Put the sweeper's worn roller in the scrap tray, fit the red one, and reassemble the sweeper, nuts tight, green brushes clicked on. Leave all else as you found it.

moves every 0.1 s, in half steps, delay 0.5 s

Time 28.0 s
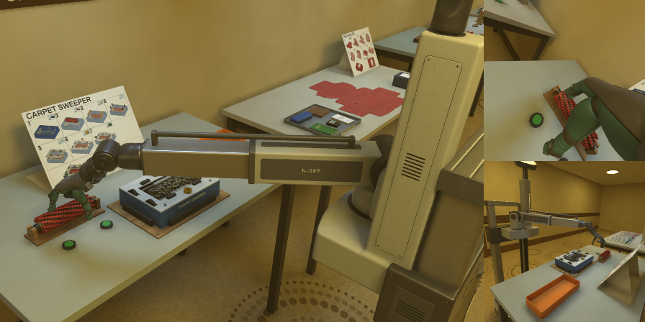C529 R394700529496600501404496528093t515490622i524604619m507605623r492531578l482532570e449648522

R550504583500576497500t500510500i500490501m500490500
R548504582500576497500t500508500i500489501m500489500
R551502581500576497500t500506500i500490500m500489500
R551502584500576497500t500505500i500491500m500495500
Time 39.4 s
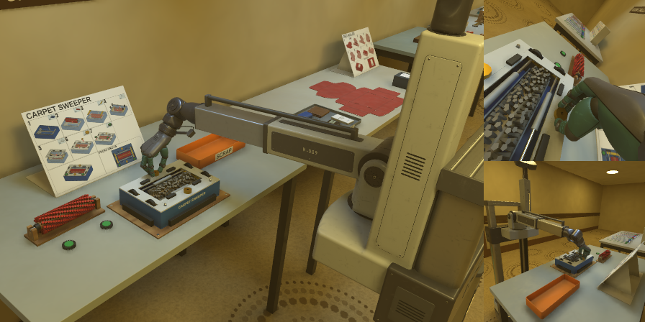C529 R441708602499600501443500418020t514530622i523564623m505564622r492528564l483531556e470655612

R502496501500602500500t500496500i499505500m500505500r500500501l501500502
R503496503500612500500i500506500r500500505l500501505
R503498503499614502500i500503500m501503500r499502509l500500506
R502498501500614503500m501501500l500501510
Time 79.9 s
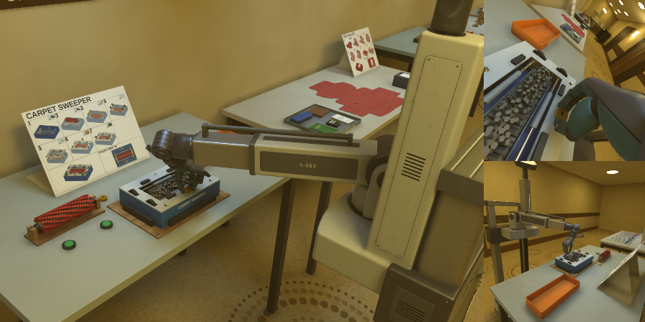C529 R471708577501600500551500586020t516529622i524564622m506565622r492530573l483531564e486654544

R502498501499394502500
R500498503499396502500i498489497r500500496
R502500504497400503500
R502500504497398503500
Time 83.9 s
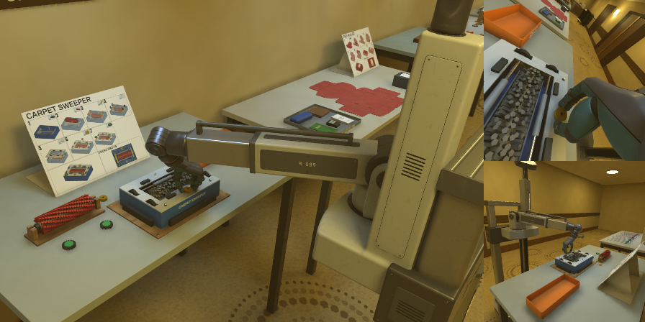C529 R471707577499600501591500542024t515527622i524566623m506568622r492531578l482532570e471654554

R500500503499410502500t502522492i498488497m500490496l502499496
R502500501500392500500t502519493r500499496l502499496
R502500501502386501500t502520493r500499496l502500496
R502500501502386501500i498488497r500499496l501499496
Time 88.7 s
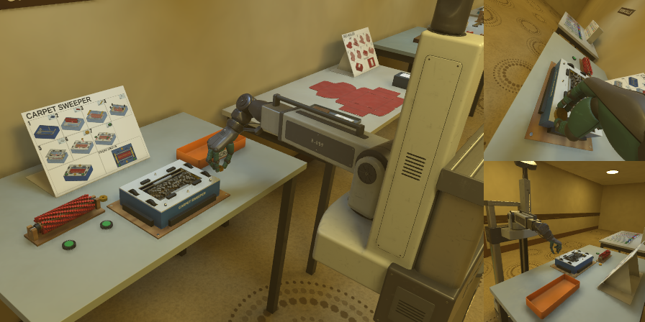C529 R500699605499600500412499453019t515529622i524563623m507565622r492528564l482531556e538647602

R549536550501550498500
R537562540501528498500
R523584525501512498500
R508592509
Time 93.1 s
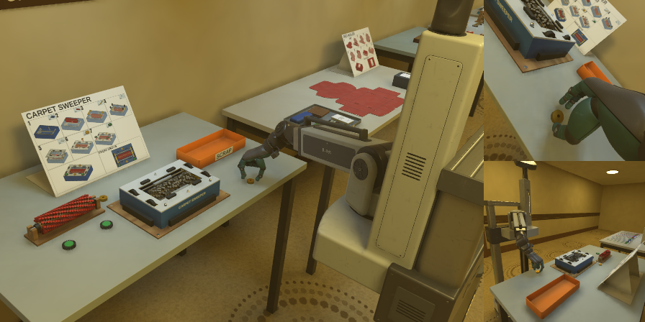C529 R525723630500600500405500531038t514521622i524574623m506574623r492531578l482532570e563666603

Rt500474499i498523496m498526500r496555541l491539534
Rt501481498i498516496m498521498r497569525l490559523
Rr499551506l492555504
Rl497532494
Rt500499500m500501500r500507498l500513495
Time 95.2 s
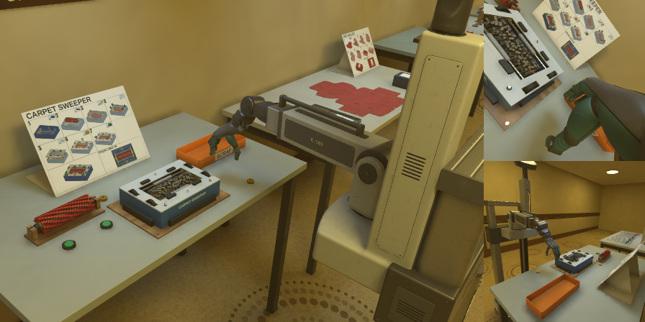C529 R489698621514599505411510545073t515503622i521591622m504591623r487592619l472592603e530644592

R388504474505514491500t500502500
R415516479504510493500m500499500
R447528488504506495500t501509499i500495500m500497500
R477522496501502498500t500501500i500499500m500499500
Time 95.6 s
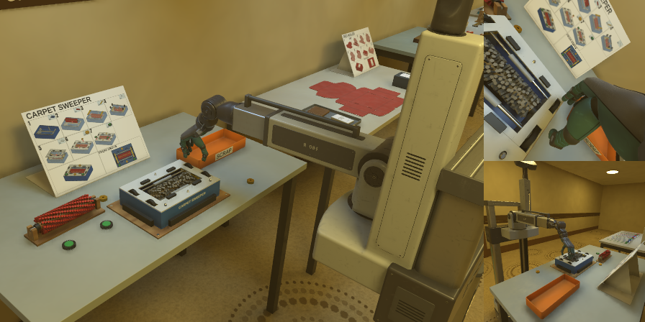C529 R467698615522597508417514553062t515508622i521585623m504585623r487585619l472587605e501644585

Ri500501500m500501500
hold
Rm500501500
hold
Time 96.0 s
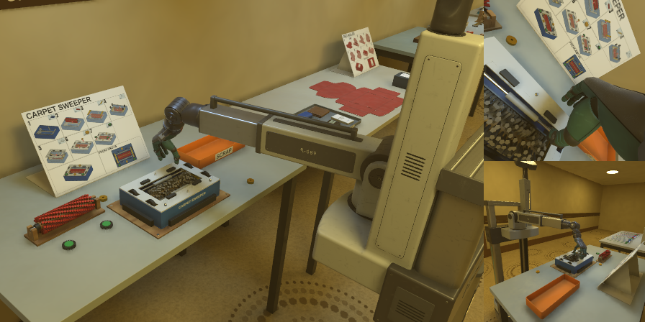C529 R448702610529595510423518561053t515514622i521582623m504583623r487585619l472586605e480646580

hold
hold
R502498504
hold
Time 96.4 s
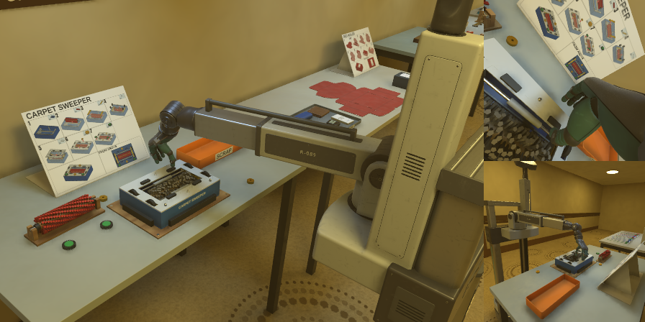C529 R448702610529595509422517560058t515511622i521584623m504584623r487585619l472586605e479647579

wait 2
R502524501
R500546503503500500500
R500542503
R500524503
R502512501
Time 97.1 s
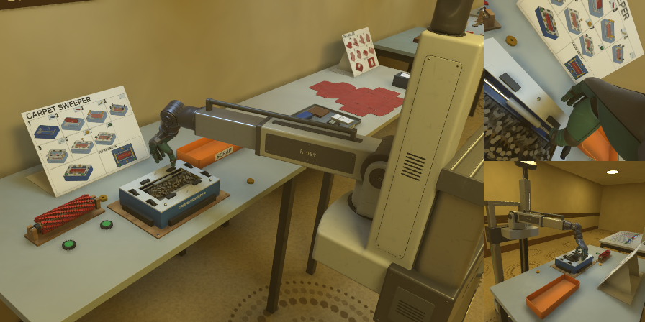C529 R448702611529595509422517560058t515511622i521584623m504584623r487585619l472586605e479647580

hold
hold
Rt500502500i500498500m500498500r500498500l500499500
Rt500506500i500494500m500495500r500494500l500496501
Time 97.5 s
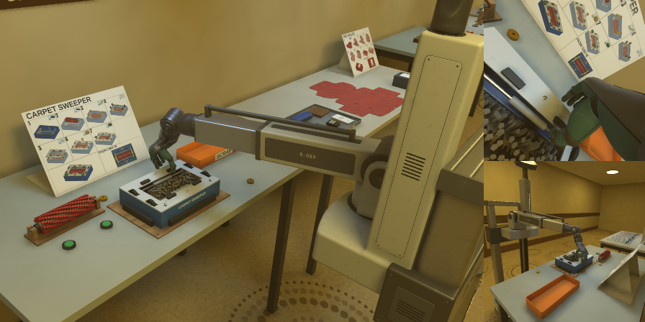C529 R448709611529595511422517561058t515511622i521584623m504584623r487585619l472586605e479654579

Rt500509500i500491500m500492500r500491500l500493502
Rt500510500i500490500m500490500r500490500l500493502
Ri500499500m500489500r500490500l500492501
Rt500500499i500498500m500500499r500497500l500495501
Rt501503498i500496500m500500499
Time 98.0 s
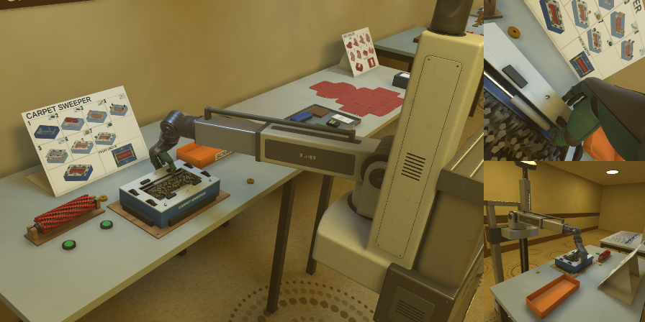C529 R448710611529595511422517561054t515513622i521581623m504582623r487582619l472585606e479654579

Rt501507498i500492500m500497499l500499500
Rt501508498i500491499m500494499r500497500l500496500
Rt501509499i500489499m500493499r500495500l500495500
Rt501510499i499489499m500492499
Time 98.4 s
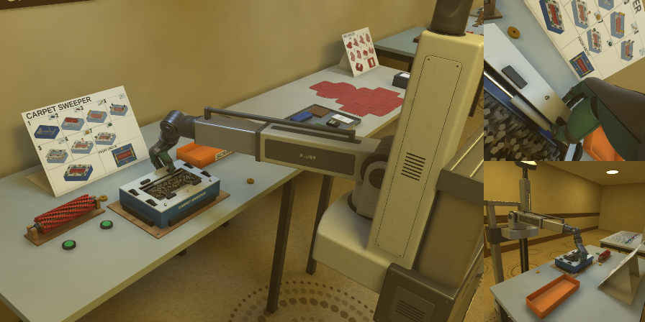C529 R448710611529595511422517561044t515518622i521578623m504577623r487572619l472575608e479654579

R502500501t501512498i499489499
Rt501513497i499488498r500500501
Rt501514497
Rt501516496i500487498m501492498
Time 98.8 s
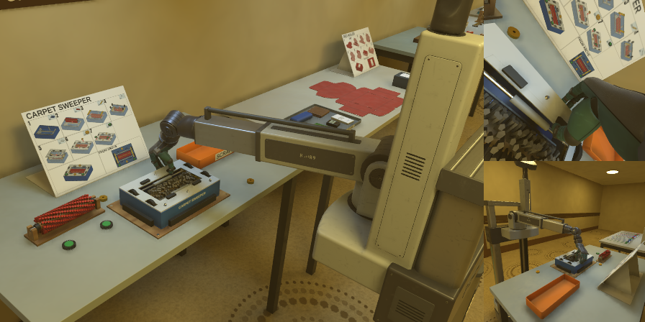C529 R448710611529595511422517561041t515520621i521576623m504576623r487571619l472571608e479654579

Rt501514497i500489499m501493498
Rt501506499i500495500m500497499
Rt500499500i499500500m499500500
Ri500501500m499501500r500501500l500501500
Rt500499500m500501500l500502500
Rt500499500i500501500m500501500r500502500
Rt500497500i500501500m500502500r500504500l500503500
Rt500493500i500505500m500506500r500509500l500506500
Rt500493500i500507499m500507499r500516499l500511499
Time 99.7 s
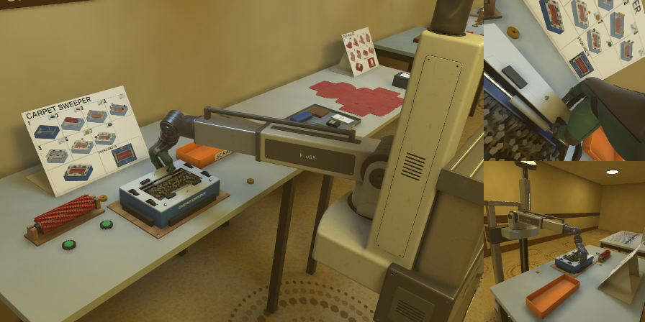C529 R448710611529595511422517561044t515518622i521578623m503577624r487569620l472571608e479654579

Ri500505499m501505499r501519499l500512498
Ri500502500r501511499
R500490503r500502500
R502478501r500497501
R502468501
R502460501m500499500
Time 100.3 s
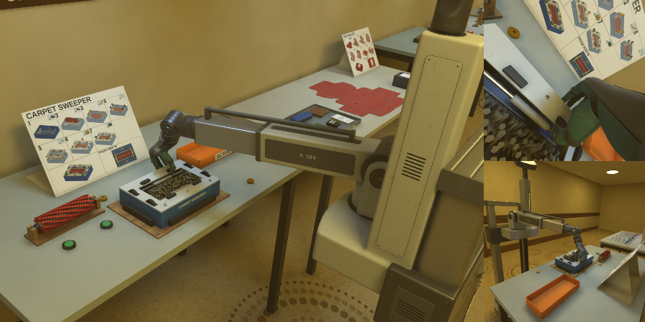C529 R448710611529595511422517561056t515512622i521583623m503584623r487581619l472580607e479654579

R502470501
R500488503
R500498503
hold
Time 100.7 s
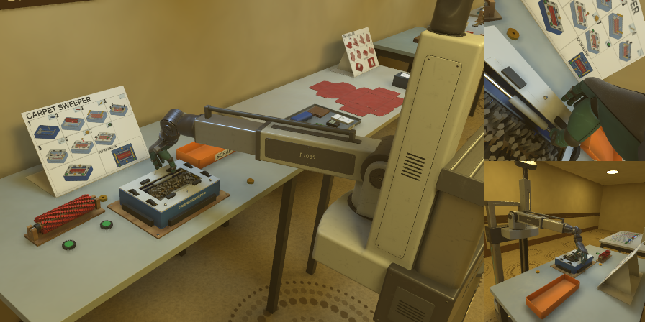C529 R448707611529595511422517561058t515511622i521584623m504585623r488586619l472586605e479651579

R502502501
R500518503
R502538504
R502540504
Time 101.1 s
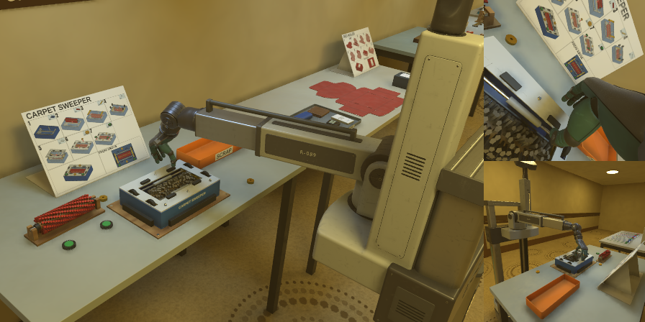C529 R448702611529595511422517561058t515511622i521584623m504584623r488585620l472586605e479648579

R500526503
R499514502
hold
hold
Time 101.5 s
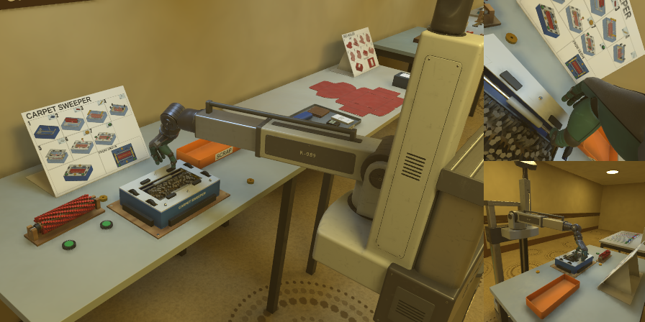C529 R448706611529595511422517561058t515511622i521584623m504584623r488585620l472586605e479651579

Rm500499500l500499500
Rt500504500i500497500m500496500r500496500l500496501
Rt500507500i500493500m500492500r500493500l500493502
Rt500510500i500491500m500490500r500490500l501492502
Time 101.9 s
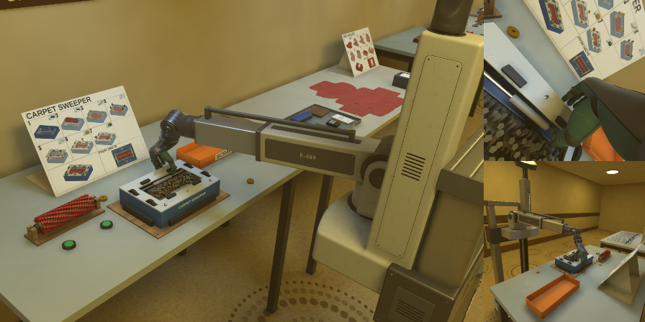C529 R448710611529595511422517561058t515511622i521584623m504584623r488585620l472586605e479654579

Rt500509500i500490500m500489500r500489500l501491501
Ri500490500m500501500r500494500l500495501
Rt501501499i500496499m500499499r500497500l500497500
Rt502511497i500492499m500496498
Rt502520494i499487498m500492498
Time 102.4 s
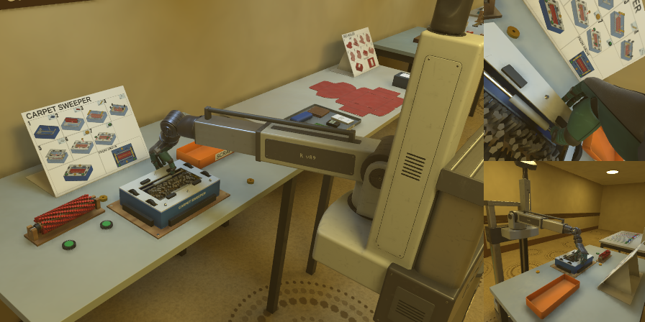C529 R448710611529595511422517561045t515517622i521578623m504577623r488578620l472579607e479654579

Rt502519495
Rt502521494i499483497m500489498r500497499l500498500
Rm500488498r500494499l500495500
Ri500483497
Rr500497500
R504496501
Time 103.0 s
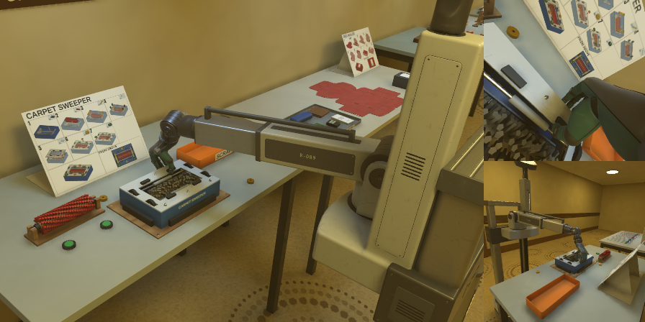C529 R448710611529595511422517561039t515521621i521575623m504576623r488572620l472573607e479654580

R503490500
R502484501
R502480501497500500500
R502476501
R502470501t501523493
R502466501497500497500
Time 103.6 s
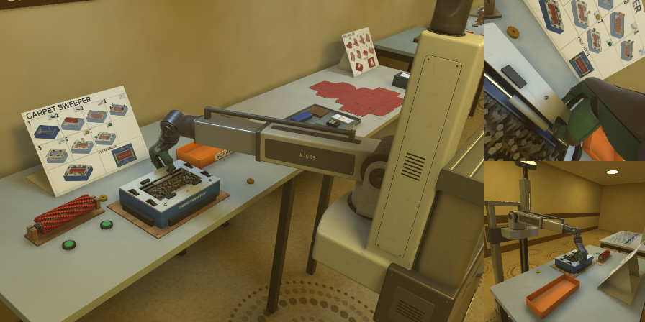C529 R448710611529595511422517561039t515520621i521575623m504575623r488568619l472568607e479654579

R500464503
R500474503
hold
hold
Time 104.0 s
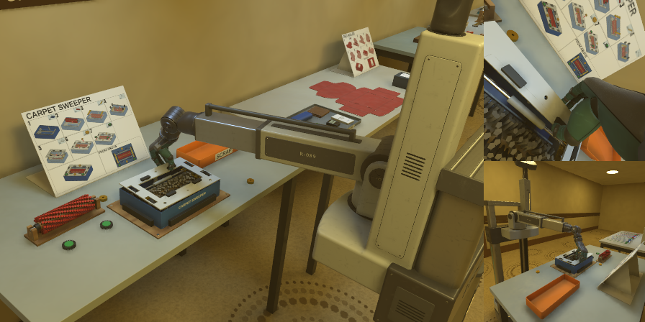C529 R448706611529595510422517560039t516520622i521574623m504574623r488567619l472568607e479649580

hold
Rt499523493
R500498500
R487498481
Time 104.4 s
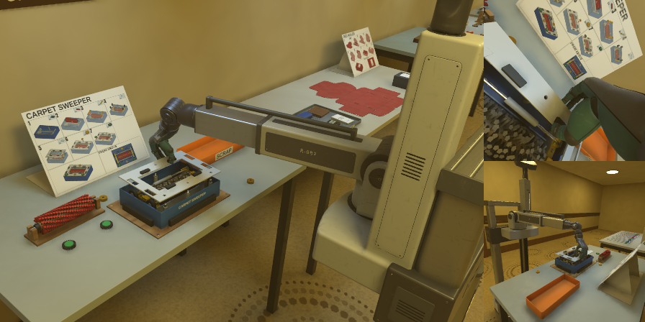C529 R448700611530595509422518560039t516520622i521574623m504574623r488567619l472568607e479645580

R470498455499500502500
R452498427
R438498404
R432496393500500500500
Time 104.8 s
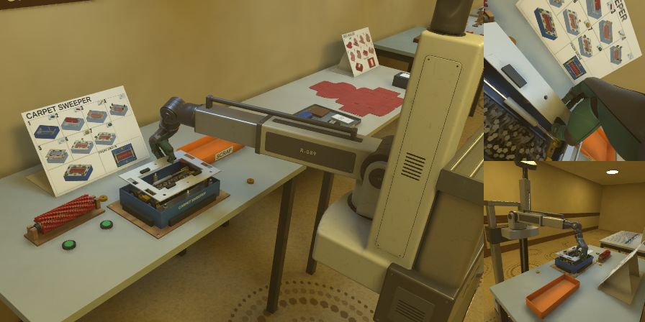C529 R448700611530595509422518560039t515520622i521574623m504574623r488567619l472568607e479645580

R430496391502498501500
R433496394
R433496394
R433496394499500502500
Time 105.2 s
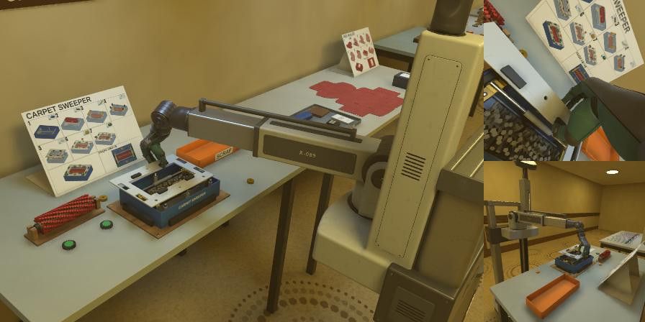C529 R439699596529595510422518560039t515520622i521574623m504574623r488567619l472568607e471645568

R432496393
R430498394499498502500
R433500397499498502500
R440520408499498502500
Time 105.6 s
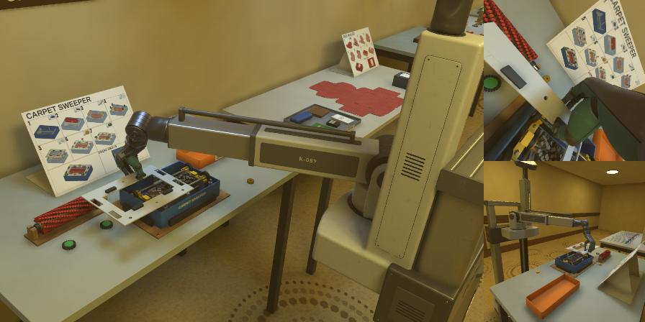C529 R422699570528595511422516560039t515520622i521574623m504574623r488567619l472568607e458645547

R452548424
R470576455499500502500
R488590484
R498586499
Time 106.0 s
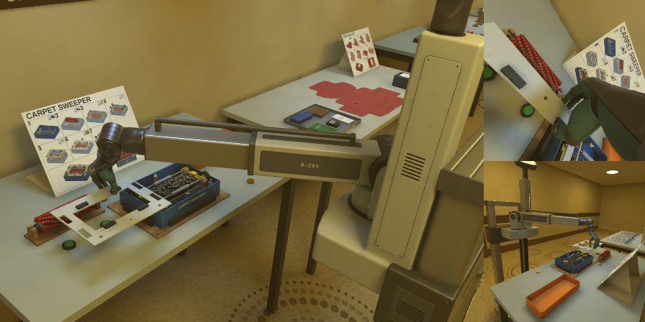C529 R408699549527595512421515559039t515520622i521574623m504574623r488567619l472568607e444645527

R502570501
R502544501
R500518503t499519495i499487498m501491497
R502504504500500500500t499508498i500495499m500496499
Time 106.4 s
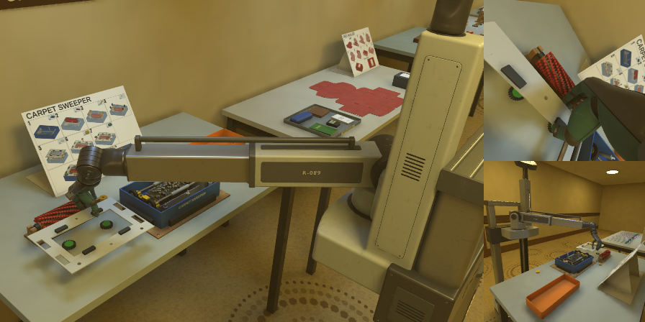C529 R401714538527595513421514559039t515520622i521574623m504574623r488567619l472568607e437658517

Rt500499500i500501500m500501500
Rr500501500l500501500
R500498500i500501500m500501500r500502500l500502500
Rt500500499i500501500m500501500r500502500
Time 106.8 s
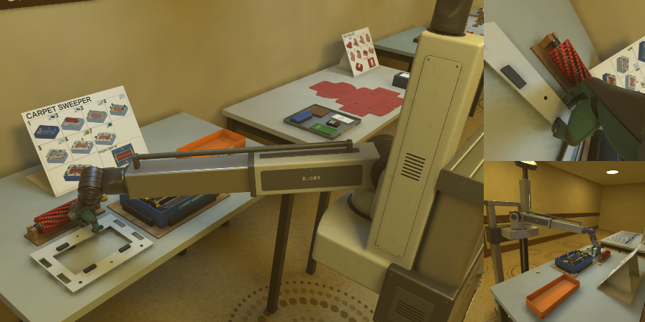C529 R401724538527596513421514559039t515519622i521574623m504574623r488567619l472568607e437667517

Rt500499500i500502500m500502500r500503500l500503500
Rt500495500i500506500m500506500r500508500l500507500
Rt500492500i500509500m500508500r500514500l501510499
Rt500495500i500506500r500513500l500512498
Rl500509498
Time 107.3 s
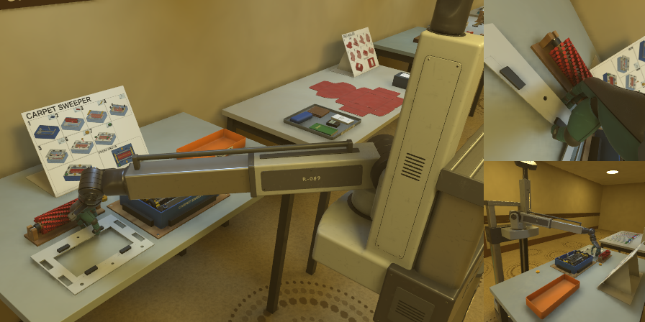C529 R401724538527596513421514559044t515517621i521576623m504576623r488569619l472570607e437667517

hold
hold
hold
R500492503
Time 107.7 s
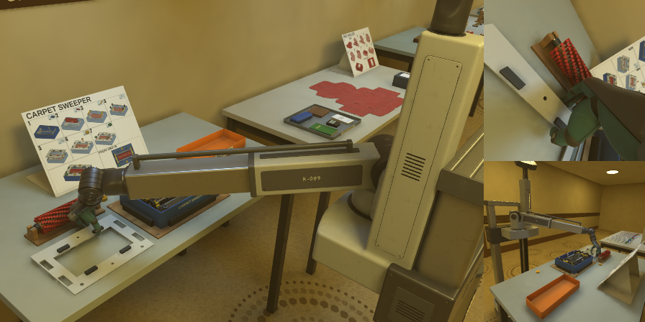C529 R401724538527596513421514559058t515510622i521584623m504584623r488583619l473582606e437667517

R500484503
R502472501
R502462501
R500456503
R500454503
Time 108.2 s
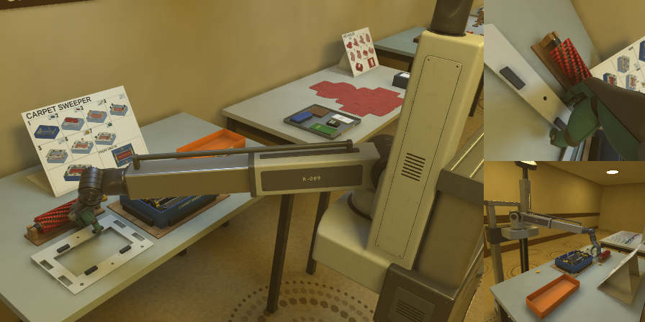C529 R401724538527596513421514559058t515511622i521584623m504584623r487584619l472585605e437667517

R500458503
R499464502
R502480501
R502494501
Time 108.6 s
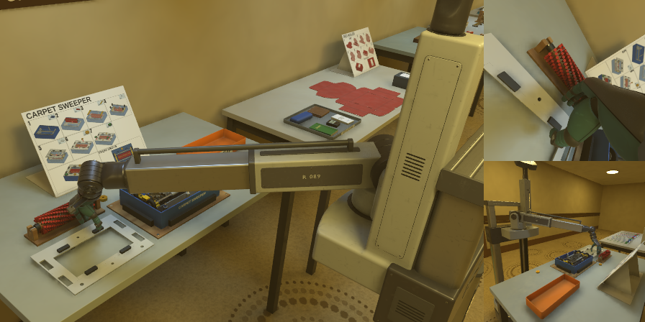C529 R401716538526596513421514559058t515511622i521584623m504584623r487584619l472585605e437660517

hold
hold
hold
Rt500498501i500503500m500501500r500499500
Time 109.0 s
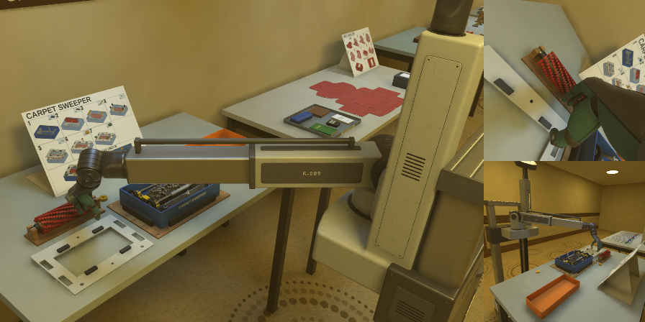C529 R401709538526596513421514559058t515511622i521584623m504584623r487584619l472585605e437654517

Rt500492501i501510499m501507500r500488499l500495501
Rt500485501i502515498m502514501r501469489l503475500
Rt500483500i502515497m502518500r503454470l507458487
Rt500487499i502510497m502514499r503462462l508457469
Rr502481476l504473470
hold
Rm500501500r501499497l503498491
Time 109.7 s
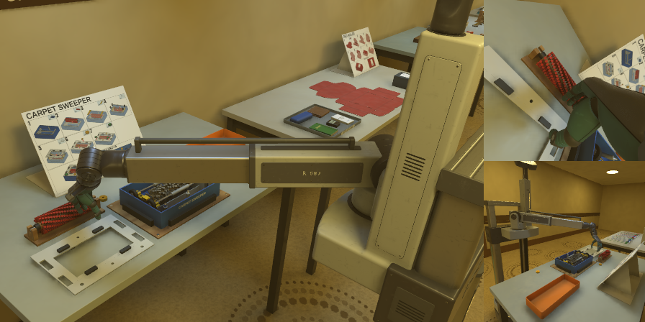C529 R401709538527596513421514559075t515503623i522593622m505591624r488570617l473576607e437654517

R500496503r501499497
R502478504r501498495l501500496
R506458508r500499496
R514452520
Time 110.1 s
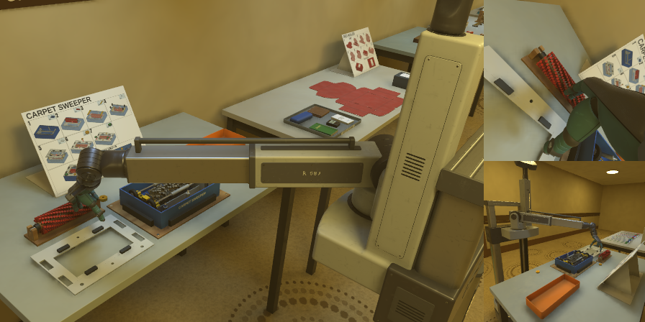C529 R401709538527596513421514559093t515490622i524603619m506605623r491533584l480534578e437654517

R525456532t500502500i500499500m500498500
R533470544493502499500t500506500i500495501m500495500
R539484555487502499500t500509500i500493502m500491500
R542496558487502499500t500510500i500491503m500490500
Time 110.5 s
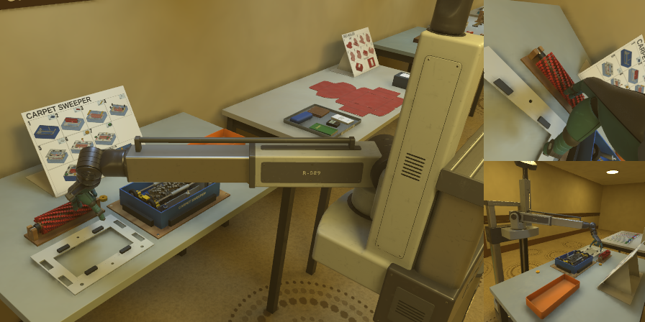C529 R402706538527596513421514559093t515490622i524603619m506605623r492532580l482533571e438650517

R544498559490504499500t500510500i500491502m500489500
R544500559493504499500t500511500i500490502m500489500
R544500559493502499500t500511500i500492501m500489500
R544500559490502499500t500509500i500491500m500489500
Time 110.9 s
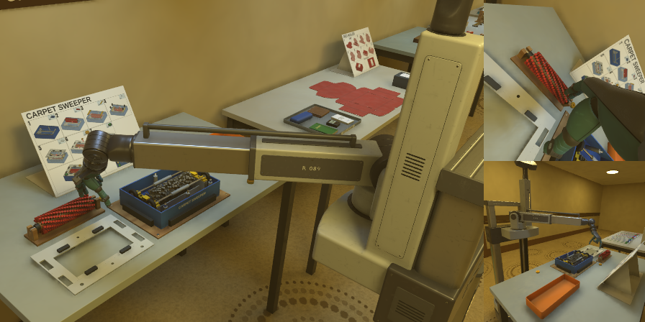C529 R408698547527596508421517559089t515495622i524599620m506600623r491532578l482533570e444644527

R544498559490502499500t500507500i500490500m500489500
R544498559490502499500t500505500i500490500m500489500
R544500559493502499500t500505500i500490500m500489500
R544500559493502499500t500506500i500489500m500489500
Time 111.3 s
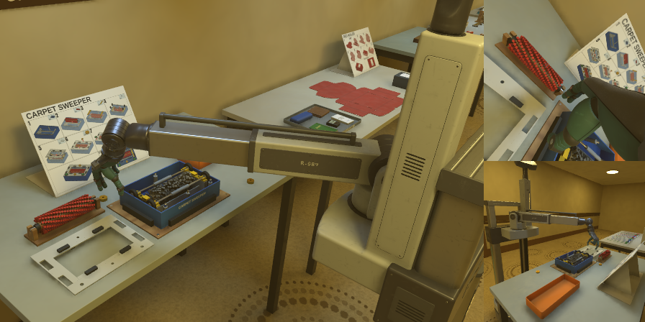C529 R417698558527596502422521560066t515507622i524588623m506588623r491532578l482533570e453643540

R544500559490502499500t500507500i500489500m500495500
R544500559490502499500t500507500i500495500m500495500
R544500559493504499500t500508500i500495500
R544500559493504499500m500497500
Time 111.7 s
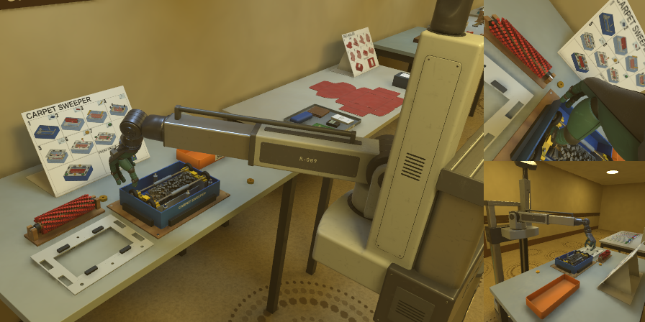C529 R427698571527596494423526559042t515516622i524575623m506572623r491532578l482533570e461642553

R544500559490502499500t500505500i500498500
R544502559490502499500
R541506557490502499500t500507498i499497499m500497499r500499499l501499500
R531522543t500503500i499500500m500500499r500500499l501500501
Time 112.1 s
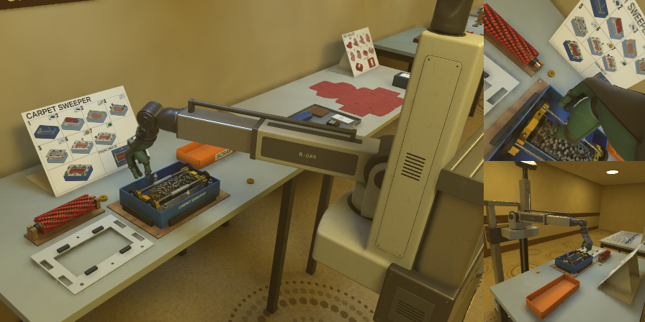C529 R436698582527595488424529558027t515524622i524565623m506565623r491532578l482533570e469642567

R519534527i500501500m500501500
R509524514
hold
R502500501
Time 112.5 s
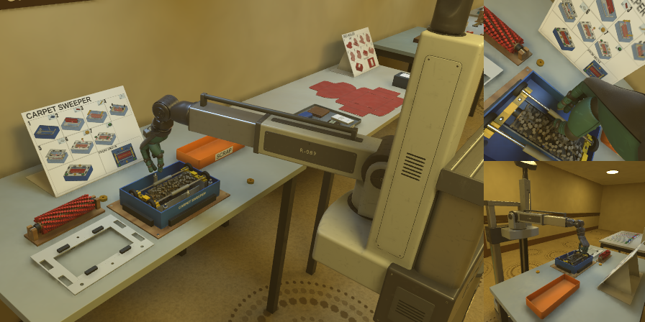C529 R445699594527594480426534558018t515529622i524563623m506563623r491532578l482533570e477642580

hold
R499506502
R499528502498502499500
R500548500
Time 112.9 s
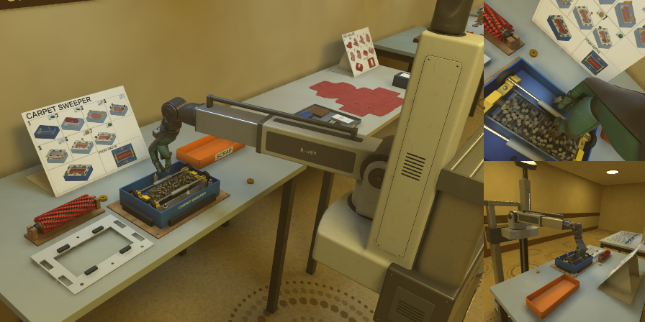C529 R449704599527594479426535557016t515532622i524563623m506563623r491532578l482532570e479646583

R500542500
R500526500t500503500m500499500
R502514501t500505500i500498500m500495500
R502512501i501504501
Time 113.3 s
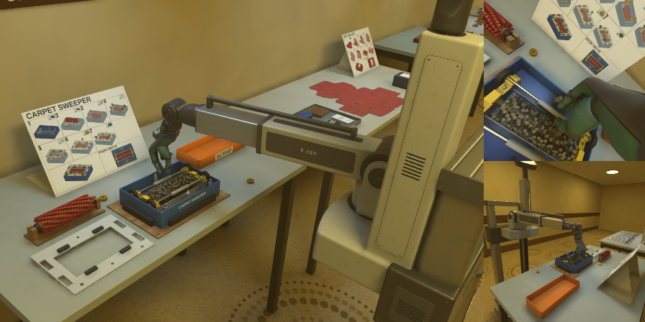C529 R449706598528594478426535558016t515532622i524563623m506563623r491532578l482533570e479648583

Rt500497500m500495500
Rt500502499i500501500m500499499
Rt501508497i499497499m500496497r500499496l501499497
Rt502513495i499495499m499494496l501499496
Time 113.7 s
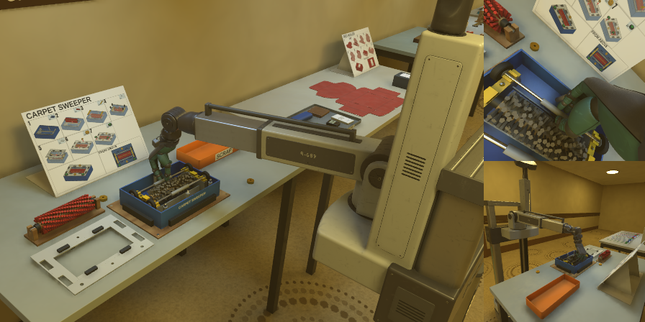C529 R449712598527594478426535558010t515536622i523560622m506562623r491532578l482533570e479653583

Rt502513495m499493497r500499496l502499496
R500506503r500499496l502499496
Rm500494498r500499496l501499496
hold
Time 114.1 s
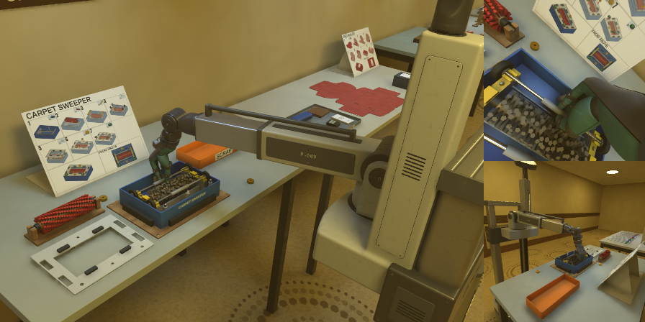C529 R449712598527594478426535558008t515537621i523559622m507560623r491531578l482532570e479653583

R500500503r500499496l501500496
R502494501
R502486501r500499496l501500497
R500478503r500499496l500500497
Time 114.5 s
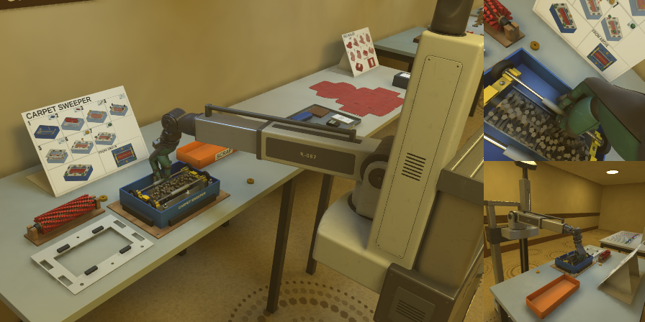C529 R449713598528594478426535558007t515538621i523559622m506559622r492530573l483531564e479654583

R500470503
R500464503r500500496
R502460501
R502462501
